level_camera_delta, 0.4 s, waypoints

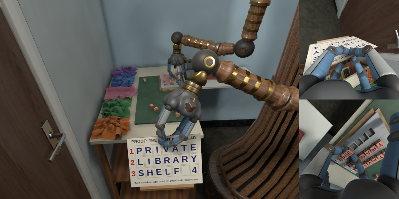R 154 647 1267, 0 100 0, -100 0 0, 20, tips 0 -19 179, 137 0 164, 0 21 179, -136 0 165. L 11 456 433, -50 76 -41, -61 -65 -46, 4, tips 0 12 175, 11 0 175, 0 -12 176, -11 -1 176. Base. Camera 1484, -5 55 83, 100 8 0

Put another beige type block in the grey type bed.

R500500500500500500506t500497500i500500500m500504500r499500499 L500500499501500500496t495478485i466482470m517538466r533516472 B500501500
